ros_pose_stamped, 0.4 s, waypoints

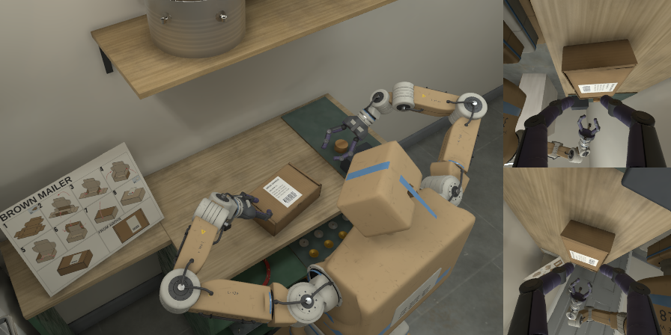R 408 -211 155, 15 74 -66, -93 -11 -35, 39, tips 0 -28 146, 0 28 146. L 385 118 142, 7 -74 -67, 100 6 4, 40, tips 0 29 146, 0 -28 147. Base. Camera -240 665 1269, 51 -42 -75, -62 -78 0
right_pose: {position: {x: 0.4084, y: -0.2106, z: 0.1554}, orientation: {x: -0.725, y: 0.552, z: 0.177, w: 0.373}}
right_gripper: {position: 0.0393}
right_thumb: {thumb_x: 0.0000, thumb_y: -0.0284, thumb_z: 0.1457}
right_index: {index_x: 0.0000, index_y: 0.0275, index_z: 0.1461}
left_pose: {position: {x: 0.3850, y: 0.1176, z: 0.1416}, orientation: {x: 0.630, y: 0.661, z: -0.266, w: 0.309}}
left_gripper: {position: 0.0402}
left_thumb: {thumb_x: 0.0000, thumb_y: 0.0287, thumb_z: 0.1459}
left_index: {index_x: 0.0000, index_y: -0.0281, index_z: 0.1467}
base: {forward: 0.0000, left: 0.0000, turn_left: 0.000}

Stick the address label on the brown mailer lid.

right_pose: {position: {x: 0.4082, y: -0.2098, z: 0.1556}, orientation: {x: -0.725, y: 0.552, z: 0.177, w: 0.373}}
right_gripper: {position: 0.0397}
right_index: {index_x: 0.0000, index_y: 0.0284, index_z: 0.1468}
left_pose: {position: {x: 0.3768, y: 0.1671, z: 0.1553}, orientation: {x: 0.632, y: 0.660, z: -0.266, w: 0.306}}
left_gripper: {position: 0.0404}
left_thumb: {thumb_x: 0.0000, thumb_y: 0.0286, thumb_z: 0.1459}
left_index: {index_x: 0.0000, index_y: -0.0280, index_z: 0.1468}
base: {forward: 0.0000, left: -0.0001, turn_left: 0.000}
